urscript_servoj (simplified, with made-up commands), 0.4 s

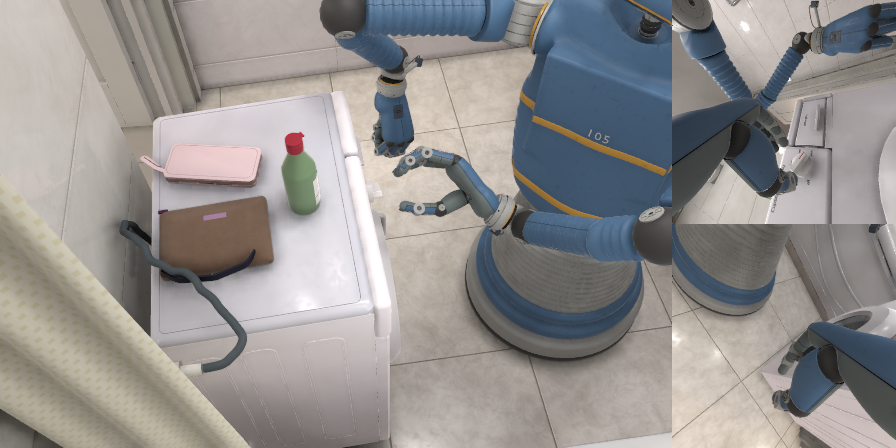R joints 113 39 -48 135 -64 58 -64, 153 -615 584, 4 -46 -88, 49 78 -38, 20, tips 26 43 198, 37 107 200, 3 70 119, -19 64 107. L joints 94 -6 43 107 -65 74 -88, 463 -342 882, 69 -73 -1, 60 57 -56, 60, tips 27 -32 198, 37 -118 200, 7 -118 199, -22 -119 194. Torso joints 126. Camera 1341 168 2214, -43 -37 -82, -57 82 -7
right: servoj([1.9688, 0.6779, -0.8329, 2.3500, -1.1148, 1.0150, -1.1140])
right: rq_move(222)
right: set_thumb([0.026, 0.043, 0.198])
right: set_index([0.037, 0.107, 0.200])
right: set_middle([0.003, 0.070, 0.119])
right: set_ring([-0.019, 0.064, 0.107])
left: servoj([1.6466, -0.1031, 0.7580, 1.8748, -1.1345, 1.2916, -1.5367])
left: rq_move(156)
left: set_thumb([0.027, -0.032, 0.198])
left: set_index([0.037, -0.118, 0.200])
left: set_middle([0.007, -0.118, 0.199])
left: set_ring([-0.022, -0.119, 0.194])
set_torso([0.126])

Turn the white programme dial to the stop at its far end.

right: servoj([1.9729, 0.6831, -0.8311, 2.3484, -1.1138, 1.0085, -1.1178])
right: set_thumb([0.027, 0.042, 0.198])
right: set_index([0.036, 0.107, 0.200])
right: set_ring([-0.018, 0.064, 0.106])
left: servoj([1.7100, 0.0378, 0.6891, 2.0753, -1.2149, 1.3542, -1.5772])
